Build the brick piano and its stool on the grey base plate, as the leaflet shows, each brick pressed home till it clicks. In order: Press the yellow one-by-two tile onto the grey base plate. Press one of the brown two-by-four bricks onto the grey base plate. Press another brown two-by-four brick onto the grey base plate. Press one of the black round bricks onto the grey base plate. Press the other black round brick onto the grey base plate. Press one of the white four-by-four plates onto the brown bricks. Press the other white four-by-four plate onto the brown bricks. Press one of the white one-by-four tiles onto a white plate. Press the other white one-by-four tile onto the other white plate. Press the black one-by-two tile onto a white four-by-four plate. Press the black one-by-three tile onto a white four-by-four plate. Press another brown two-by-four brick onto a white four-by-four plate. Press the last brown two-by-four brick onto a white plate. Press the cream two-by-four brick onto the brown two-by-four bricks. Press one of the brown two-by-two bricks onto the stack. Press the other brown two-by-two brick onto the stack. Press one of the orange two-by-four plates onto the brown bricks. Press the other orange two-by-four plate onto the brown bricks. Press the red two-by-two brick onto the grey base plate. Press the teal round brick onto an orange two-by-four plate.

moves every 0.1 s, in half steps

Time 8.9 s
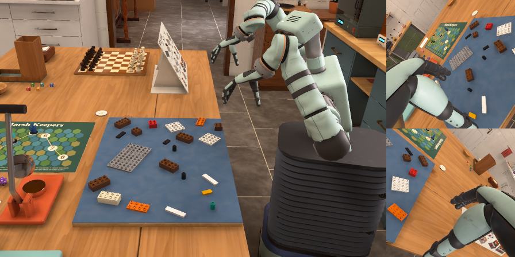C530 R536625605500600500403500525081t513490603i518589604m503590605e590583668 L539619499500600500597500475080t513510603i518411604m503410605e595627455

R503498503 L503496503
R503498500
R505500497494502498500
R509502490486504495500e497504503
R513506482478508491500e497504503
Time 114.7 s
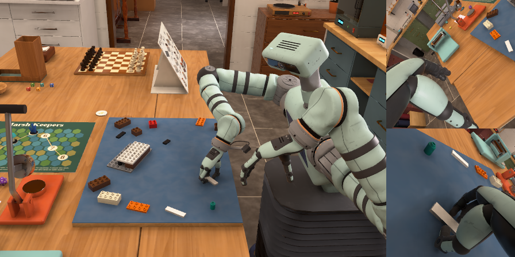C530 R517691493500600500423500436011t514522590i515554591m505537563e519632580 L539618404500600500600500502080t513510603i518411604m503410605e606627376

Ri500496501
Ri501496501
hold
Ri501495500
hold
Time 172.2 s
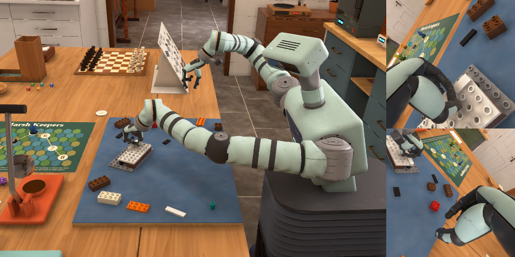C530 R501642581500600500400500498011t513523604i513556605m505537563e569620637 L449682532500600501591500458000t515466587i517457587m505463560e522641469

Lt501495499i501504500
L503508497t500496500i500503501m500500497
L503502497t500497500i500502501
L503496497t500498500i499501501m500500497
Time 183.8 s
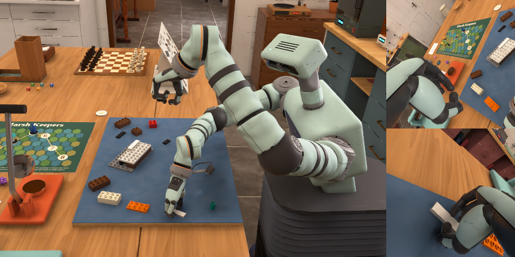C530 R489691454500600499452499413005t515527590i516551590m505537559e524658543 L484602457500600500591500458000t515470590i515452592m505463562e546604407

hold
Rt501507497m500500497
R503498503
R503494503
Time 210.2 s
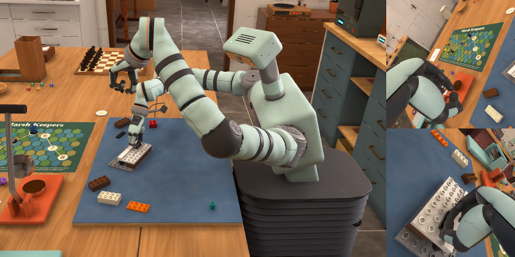C530 R453681531500600500460500408000t515533588i516543589m505537556e498646615 L454602472500600500590500457000t515470590i515452592m505463562e516604422

R501490501
R501482501t500499501
R503476500t500498502i500503502m500500506
R504480501
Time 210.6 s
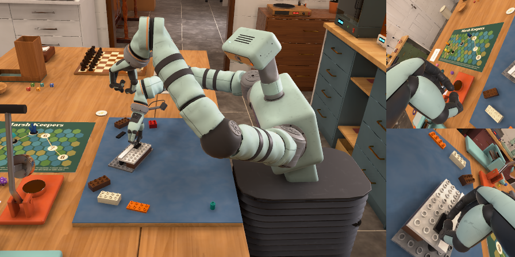C530 R453678531500600500460500408000t515531590i516547591m505536559e497644615 L455602472500600500590500457000t515470590i515452592m505463562e516604422

Ri500502501
hold
hold
hold
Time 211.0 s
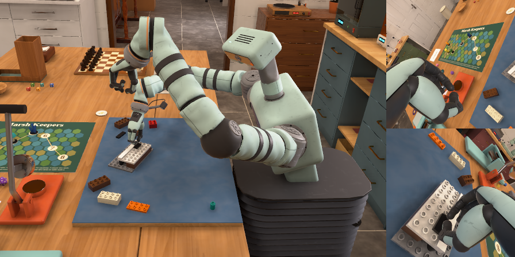C530 R453678531500600500460500408000t515531591i516548592m505537562e497644615 L454602472500600500590500457000t515470590i515452592m505463562e516604422

R501480501t500498500i499502500
R498464506t500492501i499508500
R486462528499500499500t499488499i498513499
R472464550497502497500t498484500i498517499
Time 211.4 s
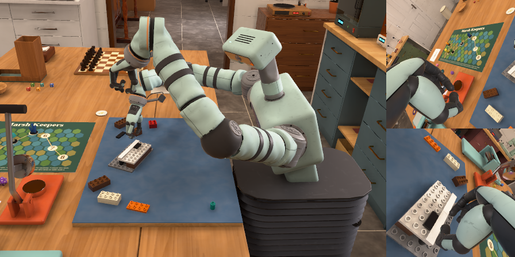C530 R450671535501600500460500408013t514522591i514558592m505537562e498641616 L455602472500600500590500457000t515470590i515452592m505463562e516604422

R463474563498502496500t498484502i498518503
R459486568498502496500t499489503
R457494569t499492503
R457500569500504497500
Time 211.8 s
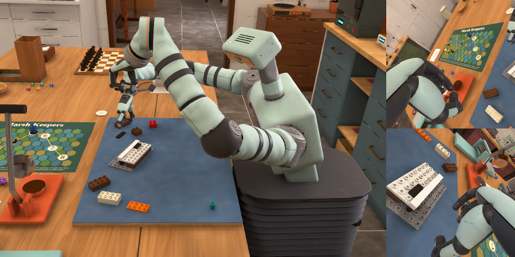C530 R440669550504600498458500409034t513508594i513573595m505537562e500640620 L454602472500600500590500457000t515470590i515452592m505463562e516604422

R460508569498504496500
R463516563t500499500
R472532547499502499500
R483548531e498520496
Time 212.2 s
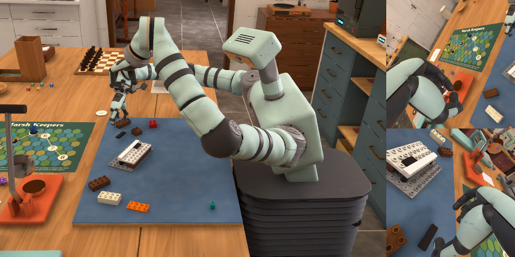C530 R433675562506600496457499410036t513506594i513573595m505537562e501643621 L455602472500600500590500457000t515470590i515452592m505463562e517604422

R492546515
R499534504
R503516500
hold
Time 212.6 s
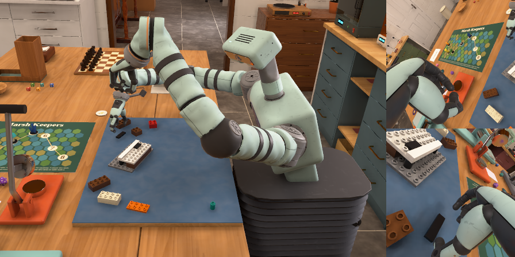C530 R432682564506600497457499410036t513506594i513573595m505537562e501647622 L455602472500600500590500457000t515470590i515452592m505463562e517604422

R503498500
hold
R503498500
R503506500
R504516498501502499500
R504520498
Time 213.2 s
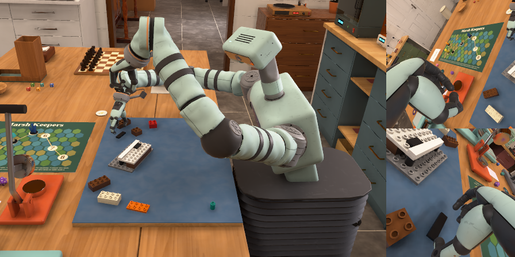C530 R432684563507600497456500410036t513506594i513573595m505537562e501648622 L455602472500600500590500457000t515470590i515452592m505463562e517604422

R503518500
R503516500
R503514500
R503512500
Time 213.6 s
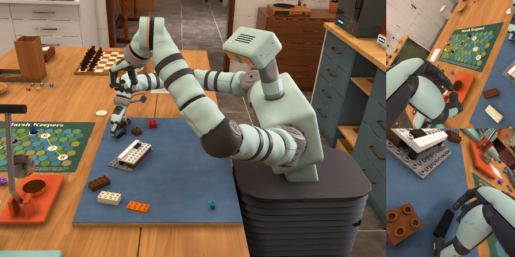C530 R432689563507600497456500410036t513506594i513573595m505537562e501650622 L455602472500600500590500457000t515470590i515452592m505463562e517604422

R501508501
hold
hold
Ri500499500
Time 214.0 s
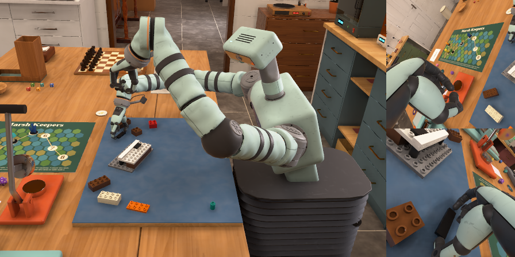C530 R432689563507600497456500410036t513506594i513573595m505537562e501650621 L455602472500600500590500457000t515470590i515452592m505463562e517604422

hold
Rt500501499i500496497
Rt500505497i500494497
R503502500
Rt500506498i500496499
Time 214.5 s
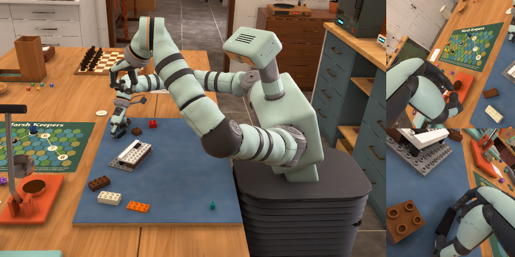C530 R432690563507600497456501410030t513510591i513568592m505537562e501651621 L454602472500600500590500457000t515470590i515452592m505463562e516604422

Rt500499500i500499499
Rt500505500i501493498m500500499
Rt501512499i502487496m500500497
Rt501519497i503483494
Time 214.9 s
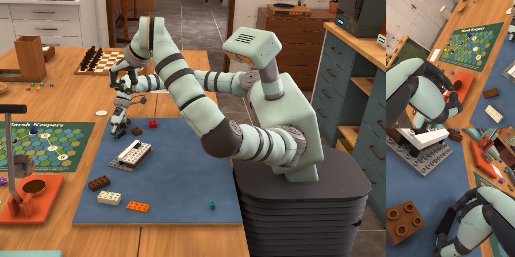C530 R432690563507600497456500410027t513511591i513566591m505537561e501651622 L455602472500600500590500457000t515470590i515452592m505463562e517604422

Rm500500497
Rt501518495i502483495m500500497
Rt501517495i502484495
Rt501516495m500500497
Rt501515496i502484496
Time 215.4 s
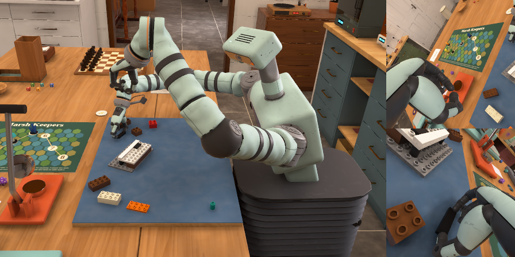C530 R432690563507600497456500410027t513512592i513566591m505537556e501651622 L455602472500600500590500457000t515470590i515452592m505463562e517604422

Rt501514496i502485496m500500498
Rm500500498
R503496500t501513496m500500498
R503492500i502486496
R503480500m500501498
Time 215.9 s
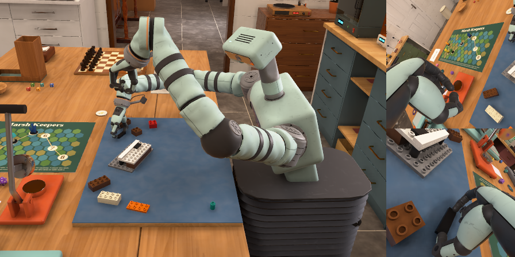C530 R432689563507600497456500410027t514512592i513566592m505537554e501650622 L454602472500600500590500457000t515470590i515452592m505463562e516604422

R503466500t500512496
R503444500
R504428496
R512428471500500497500
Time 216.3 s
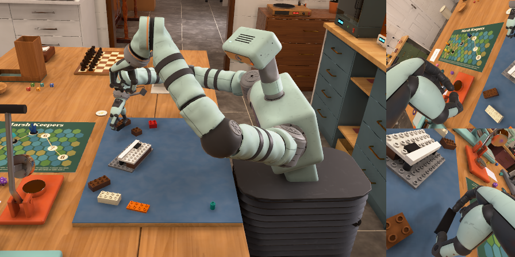C530 R432678563506600497456500410027t514513592i513566592m505538552e501645622 L455602472500600500590500457000t515470590i515452592m505463562e517604422

R521440444498498496500
R525458423497496495500
R530476412497496495500
R533488409497498495500
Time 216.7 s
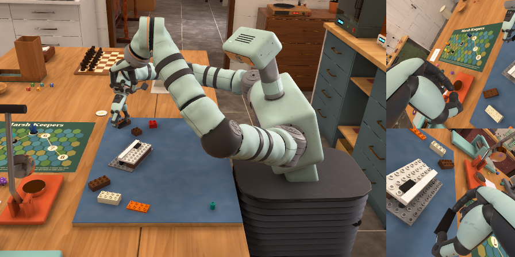C530 R437669547511599496458501409027t514513592i513566592m505538552e497640615 L455602472500600500590500457000t515470590i515452592m505463562e517604422

R535496410497498495500
R535504410495496493500e480500450
R532512413495496493500
R527522425497498495500
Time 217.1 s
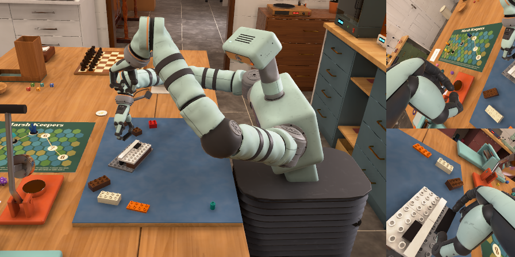C530 R445671527516599494460501408027t514513592i513566592m505538552e493640605 L455602472500600500590500457000t515470590i515452592m505463562e517604422

R522528442497498497500
R514532467497498497500
R508528488
R504516498
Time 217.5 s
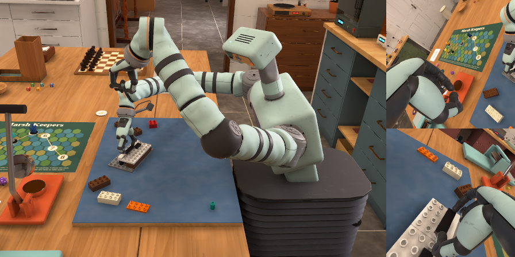C530 R447677518518598493461501408027t514513592i513566592m505538552e492644600 L455602472500600500590500457000t515470590i515452592m505463562e517604422

hold
hold
hold
R502498504496498496500
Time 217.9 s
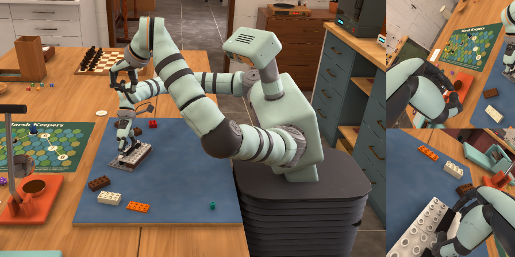C530 R448678518519598492461500408027t514513592i513566592m505538552e492645600 L455602472500600500590500457000t515470590i515452592m505463562e517604422

R502500504492496491500
R502502504494496489500
R500502503494496489500t498511497
R500500503495498493500
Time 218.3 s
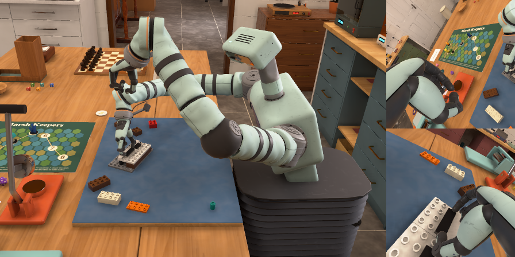C530 R447679518527596488464498407027t513513592i513566592m505538552e492647599 L454602472500600500590500457000t515470590i515452592m505463562e517604422

R501500501
R503500503
Rt500511497
R501502501
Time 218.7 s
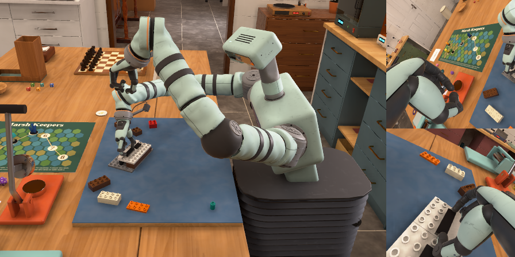C530 R447680518527595488464498407027t513512591i513566592m505538552e492648599 L455602472500600500590500457000t515470590i515452592m505463562e517604422

R501504501
hold
R503504500
R503506500
R504508501
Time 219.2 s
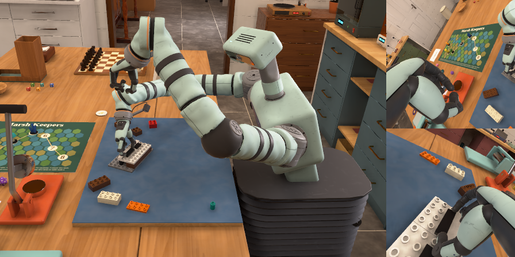C530 R447680518527596488464498407027t513512591i513566592m505538552e492648599 L455602472500600500590500457000t515470590i515452592m505463562e516604422

hold
R501504501
hold
hold
R501500501t500509498i502490497
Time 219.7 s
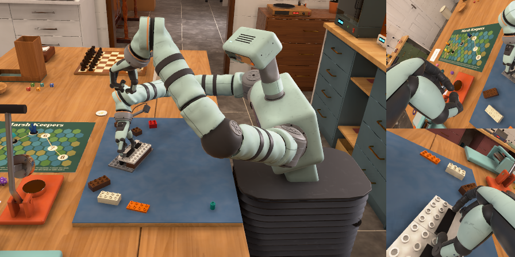C530 R447681518527595488464498407027t513512591i513566592m505538552e492648599 L455602472500600500590500457000t515470590i515452592m505463562e516604422

R501498501t500503499i501496499
R503496500t500499500i500501500
R504494501
R504488501t499498500i499503500
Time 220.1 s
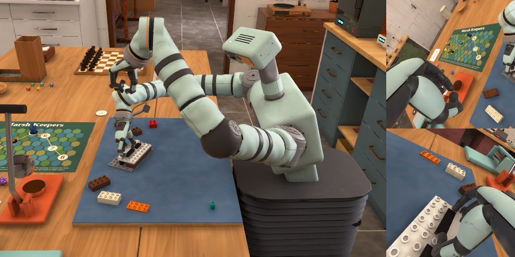C530 R447680518527595488464498407028t514511591i513567592m505538552e492648599 L454602472500600500590500457000t515470590i515452592m505463562e516604422

R501482501t499497501i499504501m500500501
R501486501t499495503i499505503m500499505
Rt500496502m500498506
Rt500498501m500499506
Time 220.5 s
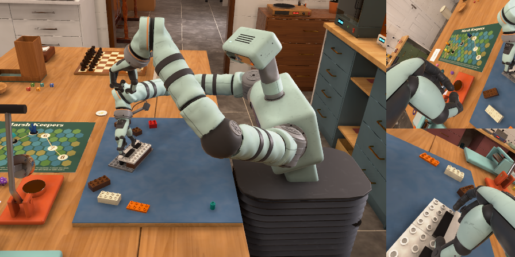C530 R447678518527596488464498407035t513507593i512572594m505536557e492647599 L455602472500600500590500457000t515470590i515452592m505463562e517604422

R503496503m500500505
R504496501t500503498i500497497m500501504
R504498501503500505500t501510497i501492497
R503498500503500511500t501513498i501489498
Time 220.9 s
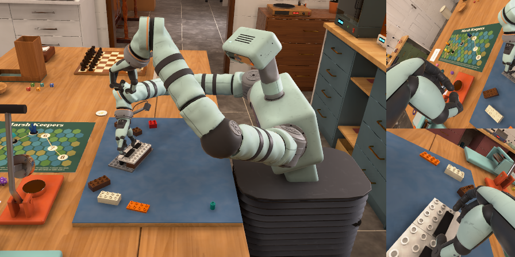C530 R447678518524596489464499407027t513512591i513567592m505537562e492647599 L455602472500600500590500457000t515470590i515452592m505463562e517604422

R503498500505500512500i501490499m500500501
R504498501506500514500t501510500i501488500
R504498501506498514500i502488500
R503498500505498512500t501504499i502490500
